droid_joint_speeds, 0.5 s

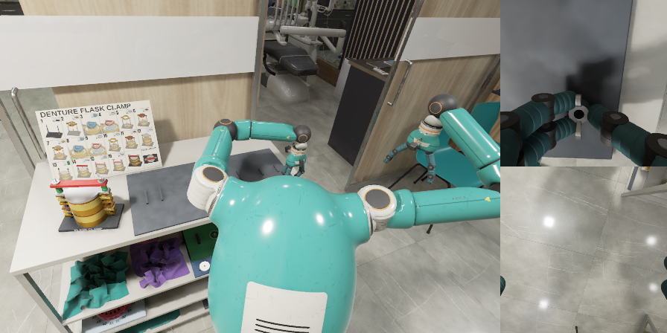R joints 131 118 -71 118 120 -114 -13, 324 -412 262, 0 0 -100, 67 74 0, 126, tips 0 -75 146, 12 74 147, -12 74 147. L joints 112 32 -74 92 -90 89 25, 465 -48 30, 0 0 -100, 50 -87 0, 6, tips 0 11 146, 12 -13 147, -12 -12 147. Torso joints 387. Base. Camera -491 89 810, 79 4 -61, 11 -99 8

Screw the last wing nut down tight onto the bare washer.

[0.00, 0.00, 0.00, 0.00, 0.00, 0.00, 0.00, 0.00, 0.000, 0.000, 0.000, 0.000, 0.000, 0.000, 0.000, 0.000, 0.000, 0.07, 0.39, 0.15, 0.30, 0.20, 0.15, 0.64, 1.00, 0.000, 0.000, 0.000, 0.000, 0.000, 0.000, 0.000, 0.000, 0.000, 0.000, 0.000, 0.000, 0.000]
